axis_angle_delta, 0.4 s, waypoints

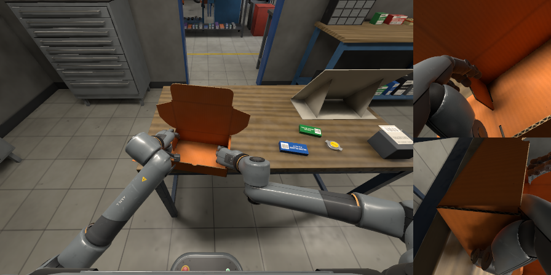R 507 -93 830, 66 -25 -71, 33 94 -3, 7, tips 17 39 123, 25 61 124, 6 63 124, -14 66 120. L 510 145 874, 14 1 -99, -98 13 -13, 96, tips 17 20 118, 30 -113 119, 6 -114 120, -19 -114 117. Base. Head 0 49. Camera 122 -1 1392, 66 0 -75, 0 -100 0

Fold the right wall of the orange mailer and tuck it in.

right position: 0.3 0.0 -1.5; rotation: -0.39 -0.92 0.04 1.1; gripper: 0.0; thumb: 0.0 0.6 -0.2; index: 0.0 -0.3 -0.1; middle: 0.0 -0.3 -0.1; ring: 0.0 0.0 0.0
left position: -0.1 0.2 -2.2; rotation: 0.03 1.00 0.01 5.5; thumb: 0.0 0.0 0.0; index: 0.0 0.0 0.0; middle: 0.0 1.7 0.6; ring: 0.0 -0.1 0.0
base: 0.0 0.0 0.0
